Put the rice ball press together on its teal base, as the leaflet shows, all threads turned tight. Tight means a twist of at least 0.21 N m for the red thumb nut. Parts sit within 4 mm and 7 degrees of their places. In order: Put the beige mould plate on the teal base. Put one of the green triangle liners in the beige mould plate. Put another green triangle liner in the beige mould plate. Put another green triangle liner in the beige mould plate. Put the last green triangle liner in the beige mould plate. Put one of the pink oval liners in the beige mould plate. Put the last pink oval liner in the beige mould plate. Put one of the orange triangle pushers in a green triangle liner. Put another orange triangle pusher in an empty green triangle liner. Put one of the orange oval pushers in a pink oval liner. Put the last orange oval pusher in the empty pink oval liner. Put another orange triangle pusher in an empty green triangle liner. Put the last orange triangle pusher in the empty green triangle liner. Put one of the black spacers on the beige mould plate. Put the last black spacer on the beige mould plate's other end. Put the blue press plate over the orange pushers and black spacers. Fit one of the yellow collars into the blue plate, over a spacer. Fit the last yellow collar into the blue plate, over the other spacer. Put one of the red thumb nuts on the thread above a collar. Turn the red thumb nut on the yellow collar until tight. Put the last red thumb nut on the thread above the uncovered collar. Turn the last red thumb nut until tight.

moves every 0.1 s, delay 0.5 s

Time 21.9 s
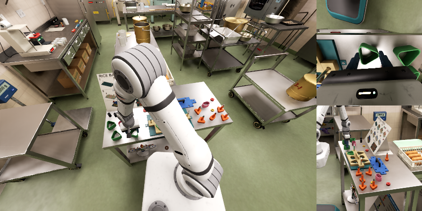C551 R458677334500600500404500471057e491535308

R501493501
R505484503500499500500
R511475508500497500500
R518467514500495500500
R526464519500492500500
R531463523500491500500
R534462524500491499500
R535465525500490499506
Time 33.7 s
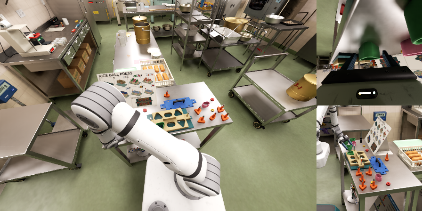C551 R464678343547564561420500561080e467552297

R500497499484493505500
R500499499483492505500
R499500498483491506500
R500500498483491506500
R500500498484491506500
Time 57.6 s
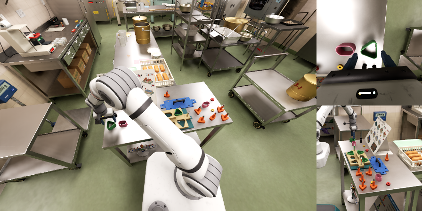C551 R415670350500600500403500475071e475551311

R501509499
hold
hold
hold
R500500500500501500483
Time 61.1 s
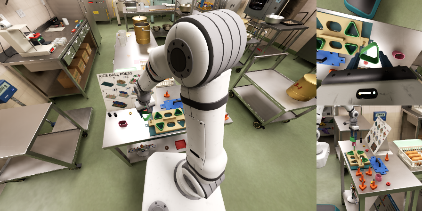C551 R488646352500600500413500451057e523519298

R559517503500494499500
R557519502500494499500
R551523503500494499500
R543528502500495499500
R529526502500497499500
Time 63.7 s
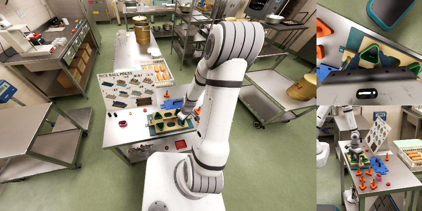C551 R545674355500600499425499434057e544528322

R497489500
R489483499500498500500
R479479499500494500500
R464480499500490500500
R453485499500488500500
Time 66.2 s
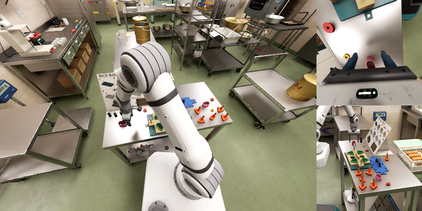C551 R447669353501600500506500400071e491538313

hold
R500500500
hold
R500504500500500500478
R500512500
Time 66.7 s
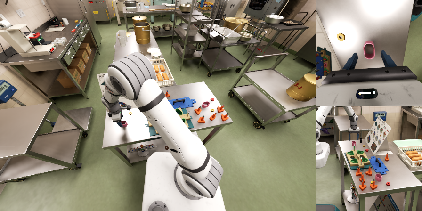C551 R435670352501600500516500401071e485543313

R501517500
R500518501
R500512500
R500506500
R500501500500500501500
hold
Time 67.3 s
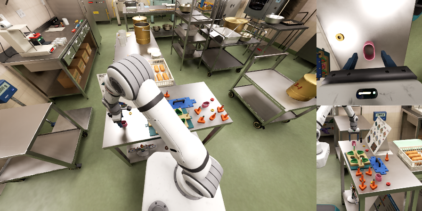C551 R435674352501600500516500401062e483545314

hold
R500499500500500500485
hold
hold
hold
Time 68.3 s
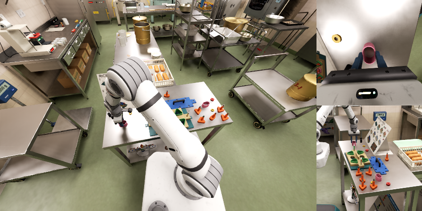C551 R435677352500600500516500401037e482546315

R512481499
R523475499
R536472499
R545472499
R549473498500499500500
R550473498
R551473498500499499500
R551473498
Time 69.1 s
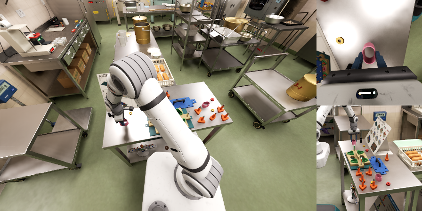C551 R442669352500600500516500401037e490538312

R552477498499499499500
R552482498
R554490499500499499500
R555496498
R555505498500499500500
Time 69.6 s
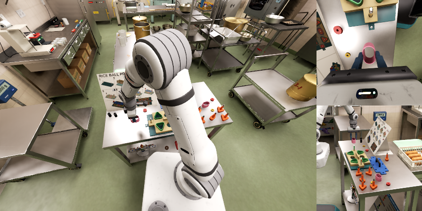C551 R466656351500600500517500402037e509525305

R554511498
R553519499500499499500
R551523499
R547527499500499499500
R542527499
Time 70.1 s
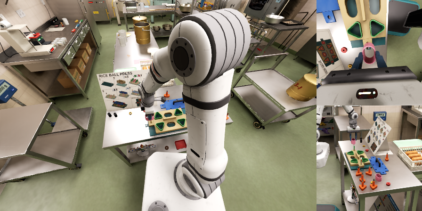C551 R492650351500600500519500402037e524519299

R531523499
R519517499
R508509499
hold
hold
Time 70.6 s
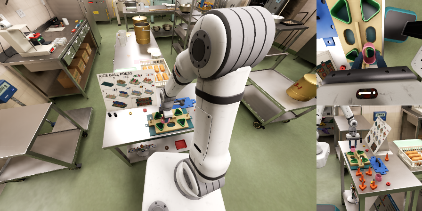C551 R517660350499600499520499402037e531521307

hold
R500503501
R500506501500499500500
R500509500
R500511500
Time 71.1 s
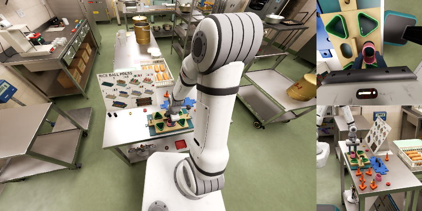C551 R524666350500600499520499402037e533522311

R500513500
R500515500
R500512500
R500509500
R500504500
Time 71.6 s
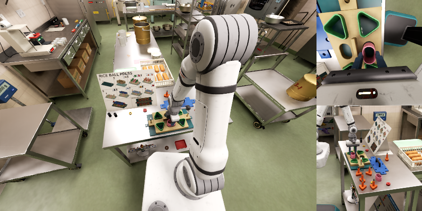C551 R524668350500600499521499402037e532524313

hold
hold
R500501500500500500512
hold
R500500500
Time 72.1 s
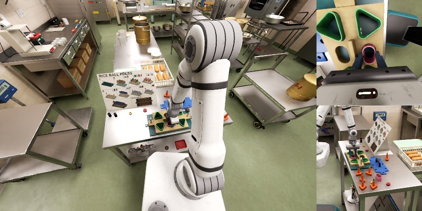C551 R524674350500600499521499402037e531527320

R500498500
R500493500
R500487500
R501475500
R504464502
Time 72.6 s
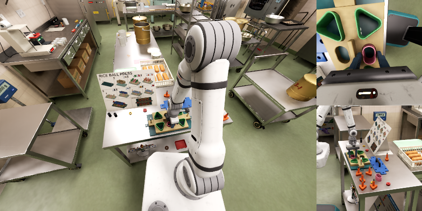C551 R524674350500600499521499402049e531527320

R513461508500499500500
R524465514500498500500
R535474522500498500500
R543481527500497500500
R547485530500497499500
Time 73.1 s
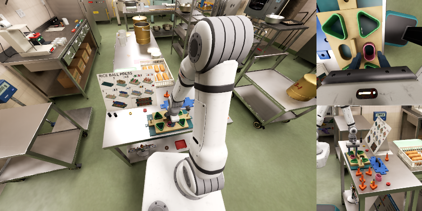C551 R525665350500600499521500402049e533522310

R548486530500496499500
R548488530500496499500
R548492530500497500500
R548499531500497500500
R548505531500496499500
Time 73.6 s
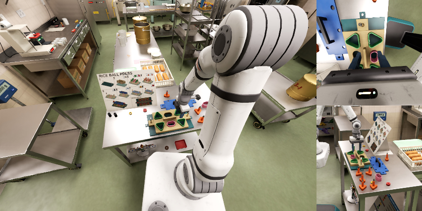C551 R542652361499600500525500403049e542519304

R548509530500496499500
R548511530500497499500
R547514530501497500500
R546517530501497500500
R544522529500497500500
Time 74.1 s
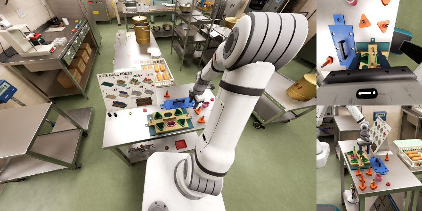C551 R566650376499600499531499405049e552524313

R543525527500497499500
R537528523500497499500
R529527518501497499500
R518523512
R508516506
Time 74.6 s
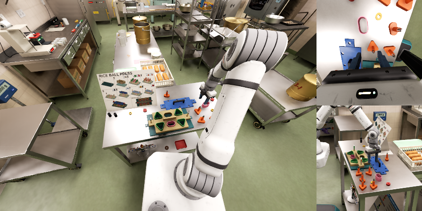C551 R587656390499600499536500407049e562533325

R502508502
hold
hold
hold
R500507500500502500500
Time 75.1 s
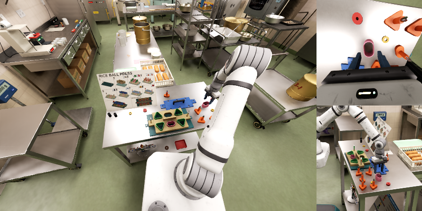C551 R601669400499600499540500408049e573548337

R500515500500504500500
R500519500
R500515501500502500500
R500509500
hold
hold
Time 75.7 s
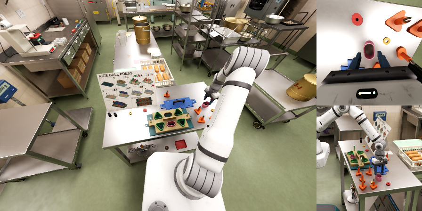C551 R602673400500600500538500407049e574549339

hold
R500499500500500500485
hold
hold
hold
hold
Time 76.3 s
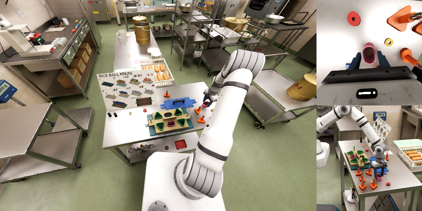C551 R602677400500600500536500407049e575552340

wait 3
R500497500
R499492499
R493483497
R483474494500501500500
R472467490500502500500
R463464487500502500500
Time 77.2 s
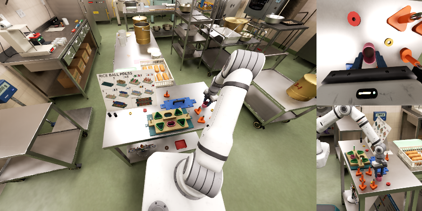C551 R602677400500600500536500407037e575552340

R456467484500502500500
R452475483500503500500
R449486482499503501500
R446497482499503501500
R444504481500503500500
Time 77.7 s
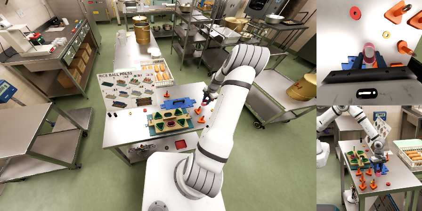C551 R594666397500600500535500406037e567541333

R443506481500503500500
R444505480500503501500
R445505481500503501500
R444506481500504501500
R443506481500504500500
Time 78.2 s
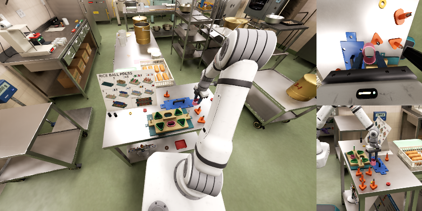C551 R569658388500600499530499405037e553531325

R445507481500503500500
R449508482500502501500
R459510485499502501500
R472511490
R485509495
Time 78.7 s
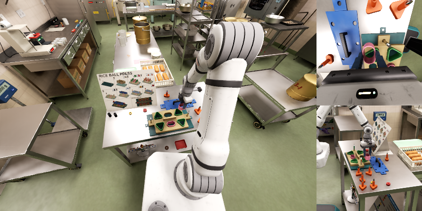C551 R544660379500600500525500403037e543528322

R494504498500501501500
hold
hold
hold
R500503500500499500500
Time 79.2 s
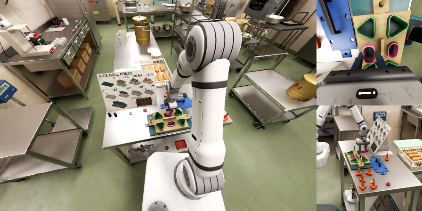C551 R521665371500600499521499402037e531528321

R500506500
R500509500
R500511500
R500513500
R500515500
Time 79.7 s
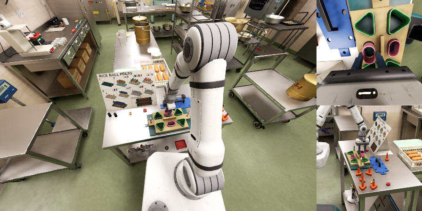C551 R520666371500600499520499402037e531529322

R500513500
R500509500
R500504500
hold
hold
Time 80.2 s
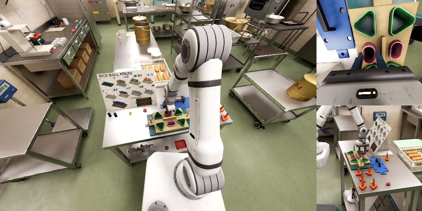C551 R520670371500600499521499402037e530531325

R500501500500499500512
R500500500
hold
R500498500
R500494500
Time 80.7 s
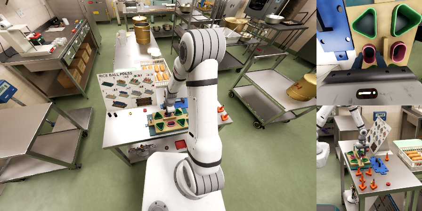C551 R520674371500600499521499402037e529533328

R501488500
R502477499500501500500
R506468498500502500500
R516468497500506500500
R528476496500510500500
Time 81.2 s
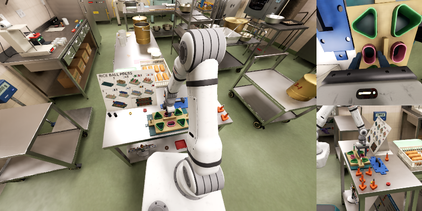C551 R520673371500600499522499402049e530533327

R541487494500515500500
R550495493500518500500
R554499492500519499500
R554501492500519499500
R554501492499519499500
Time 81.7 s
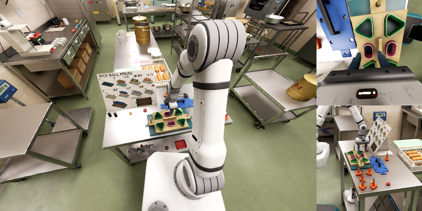C551 R526660370499600500514500401049e534525317

R554500492500519500500
R555500492500519500500
R554500492500519499500
R552500492499518499500
R548500493500517499500
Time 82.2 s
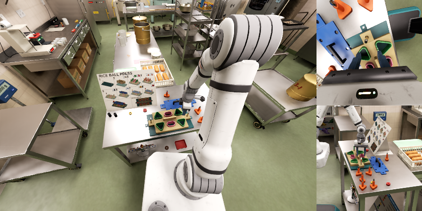C551 R552659367499600500482499402049e546524314

R537500495500513500500
R524500497500509499500
R511500498
hold
R500499500500500500500
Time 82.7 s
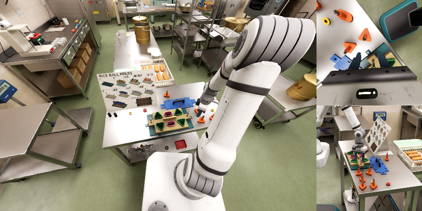C551 R578659363499600499452499412049e559524312

hold
hold
R500508500500500500487
R499516500
R499527500
R500531500
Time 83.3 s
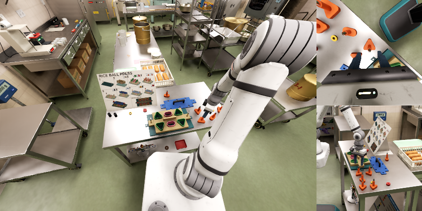C551 R584659362500600500445499416049e562525312

R500527499
R500518500
R500508500
hold
hold
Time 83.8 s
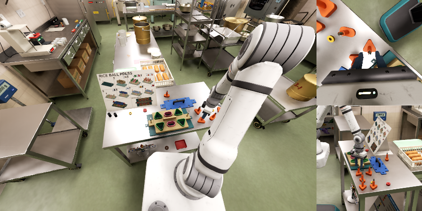C551 R584668362500600499445499416036e565529319

hold
R500500500500500500475
hold
hold
hold
hold
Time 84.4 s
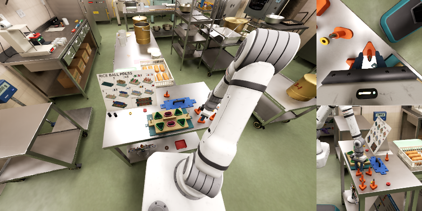C551 R584673362500600500445499416036e566532322

hold
hold
hold
R499497499
R498492499
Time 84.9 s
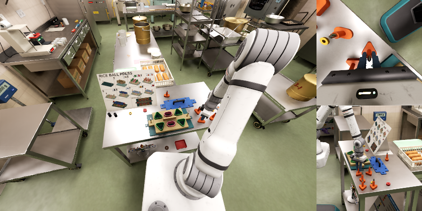C551 R584673362500600499445499416015e566532322

R493486498500503500500
R485481497500508500500
R475479495500512500500
R467480494500516500500
R461482493500519501500
R459484493500520501500
R459486492500520501500
R459490492500520500500
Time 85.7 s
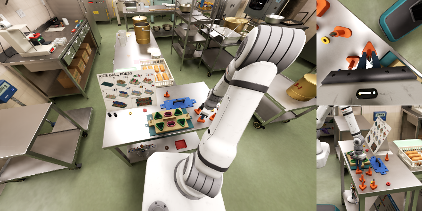C551 R580667361500600500440500420015e561527317

R460494492500520500500
R461498493500520501500
R467499494500517501500
R476500496500512501500
R486500497500507500500
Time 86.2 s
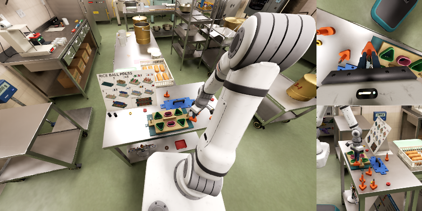C551 R561659357500600500417500444015e549521308

hold
hold
hold
hold
hold
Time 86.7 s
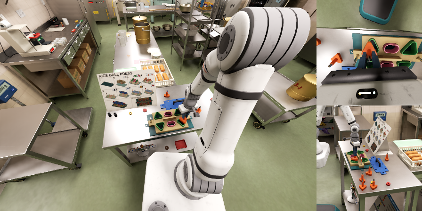C551 R546658355500600500406500467015e543520306

R500503500
R500508500
R500513500
R500515500
R500518500
R500520500
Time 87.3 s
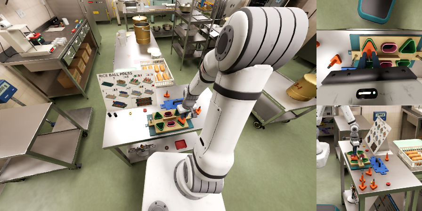C551 R544658354500600500405500470015e543520306

R500518500
R500513500
R500507500
hold
hold
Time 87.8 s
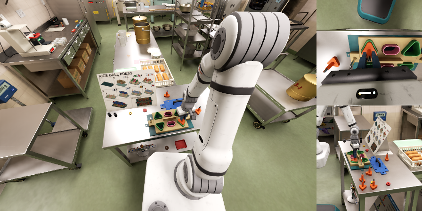C551 R544665354500600500405500470015e543523312

R500501500499500500521
R500500500
hold
R500498500
R500494499
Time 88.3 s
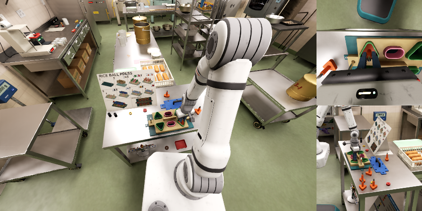C551 R544670354500600500405500470015e543526318

R500487500
R504476503
R509466507
R520466515
R530472522500499500500
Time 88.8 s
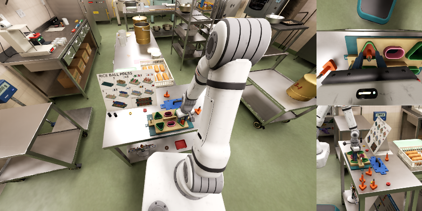C551 R544670354500600499405500470036e543525317

R540484530
R544493533500499500500
R546502534500499500500
R545507534
R544511533500499500500
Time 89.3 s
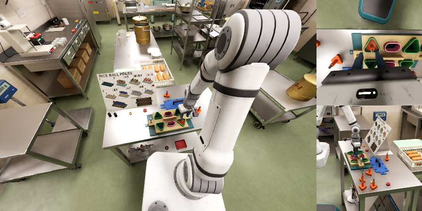C551 R548658357500600499405500470036e544521308

R540512531
R531510523501499499500
R520507515501499499500
R509503507
hold
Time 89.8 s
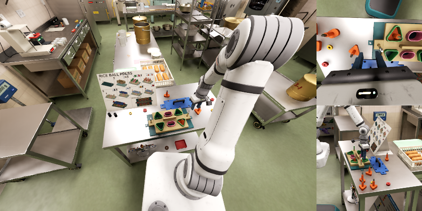C551 R571656375499600499405499468036e556527318

hold
hold
hold
hold
R500507499
